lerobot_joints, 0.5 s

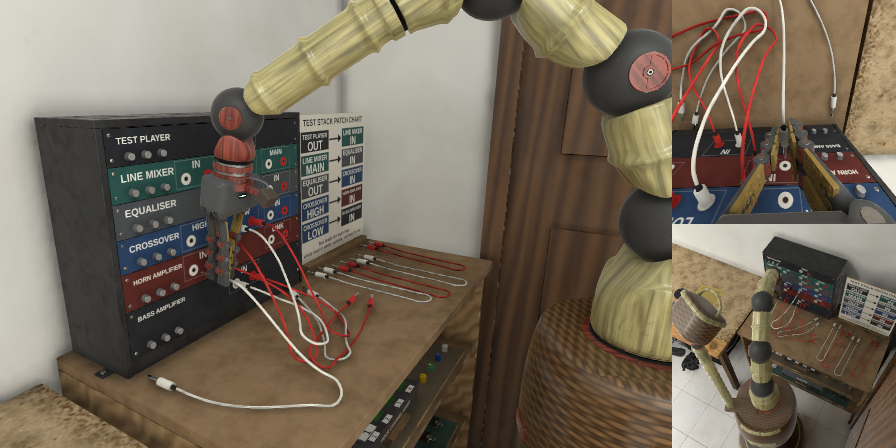R joints -3 23 23 76 -7 48 27, 733 9 163, 18 -8 -98, 36 93 -1, 12. Torso joints 139. Base. Camera 396 724 461, 18 -95 -27, -98 -18 0
{"j1.pos": -2.6, "j2.pos": 23.0, "j3.pos": 22.5, "j4.pos": 76.5, "j5.pos": -6.5, "j6.pos": 47.7, "j7.pos": 27.4, "grip.pos": 9, "t1.pos": 139.2, "forward.pos": 0.0, "left.pos": 0.0, "turn_left.pos": 0.0}

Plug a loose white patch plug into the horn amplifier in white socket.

{"j1.pos": -1.5, "j2.pos": 27.1, "j3.pos": 20.7, "j4.pos": 71.7, "j5.pos": -6.1, "j6.pos": 50.4, "j7.pos": 26.2, "grip.pos": 0, "t1.pos": 139.2, "forward.pos": 0.2, "left.pos": -0.1, "turn_left.pos": 0.0}
